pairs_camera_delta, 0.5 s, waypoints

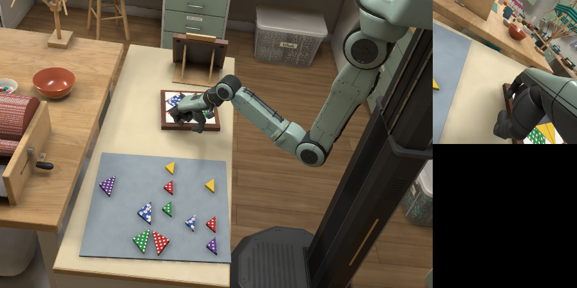R -107 -59 1675, -13 71 69, -89 -39 24, 19, tips 22 29 129, 23 82 130, 8 53 89, -13 49 79. Base. Camera 1169, 13 -72 -68

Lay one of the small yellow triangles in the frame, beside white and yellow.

position x=-45 y=+114 z=-106 rotation rx=+1.2 ry=-11.3 rz=-11.0 grip=-1 thumb thumb_x=+0 thumb_y=+1 thumb_z=+0 index index_x=+0 index_y=+0 index_z=+0 middle middle_x=+0 middle_y=+0 middle_z=+1 ring ring_x=+0 ring_y=-1 ring_z=+1 | base forward=+0 left=+0 turn_left=+0.0
